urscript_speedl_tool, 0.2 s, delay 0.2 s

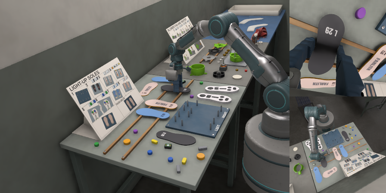R 115 769 1530, -7 99 -15, -39 -17 -91, 62. Base. Camera 1594, -5 46 89, 99 10 0

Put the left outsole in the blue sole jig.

speedl(in_tool([0.000, 0.005, -0.028, 0.00, 0.00, 0.00]), a=5)
rq_move(93)
set_base([0.000, 0.000, 0.00])
